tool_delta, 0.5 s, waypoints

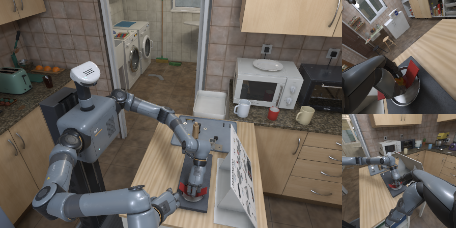R -51 707 499, -32 76 56, 87 1 49, 96, tips 17 -13 122, 29 106 123, 6 107 125, -18 107 121. L 104 951 729, 0 100 0, 25 0 97, 25, tips 17 -26 124, 25 -68 124, 6 -68 124, -13 -40 66. Base. Camera 1005, 0 56 83, 100 0 0

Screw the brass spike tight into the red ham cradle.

R499499500t500500500i500500500m500500500r500500500 L500498500500500449493t501493499i500503500m500504499r500500501 B500500500
